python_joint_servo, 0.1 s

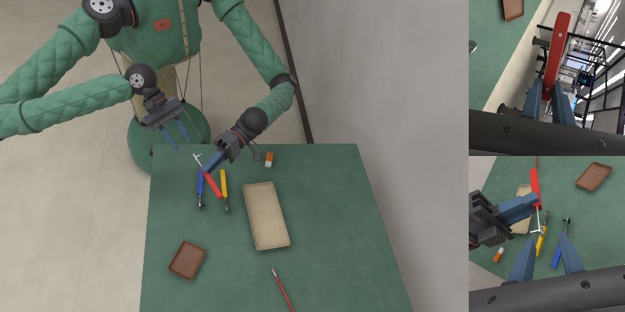R joints 67 67 -50 133 -123 79 72, 707 -305 1061, 74 12 -66, -8 -96 -27, 33. L joints 61 9 -51 93 -102 48 71, 812 -287 1030, 16 -95 -27, 4 -27 96, 15. Torso joints 554. Camera 1232 -590 1854, -41 40 -82, 60 79 8
right.servo_j([1.170, 1.168, -0.873, 2.313, -2.148, 1.375, 1.254])
right.gripper.move(0.033)
left.servo_j([1.058, 0.156, -0.898, 1.619, -1.783, 0.843, 1.244])
left.gripper.move(0.015)
torso.move(0.554)

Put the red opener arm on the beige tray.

right.servo_j([1.152, 1.287, -0.850, 2.335, -2.085, 1.263, 1.218])
left.servo_j([1.098, 0.168, -0.921, 1.589, -1.757, 0.907, 1.191])
left.gripper.move(0.000)
